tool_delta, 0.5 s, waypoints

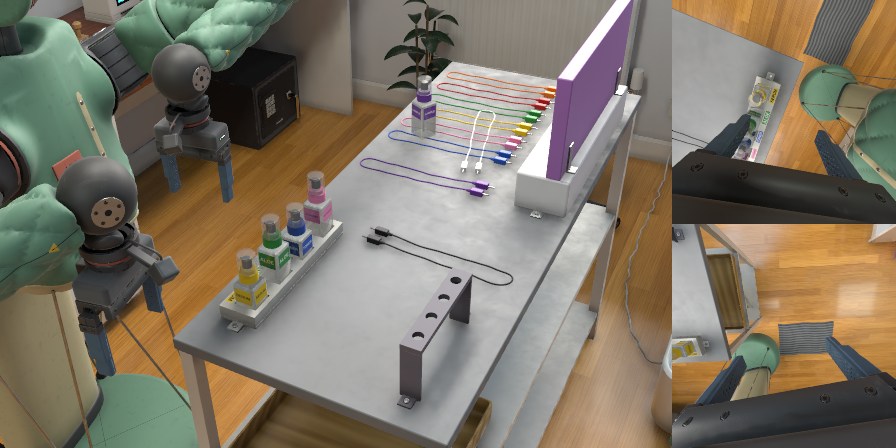R -290 711 783, 0 100 0, -32 0 -95, 110. L -257 744 1167, 1 100 -1, -93 1 38, 90. Base. Camera 998, -3 58 82, 100 4 0

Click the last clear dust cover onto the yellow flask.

R500500500 L500504497499500500500 B500500500
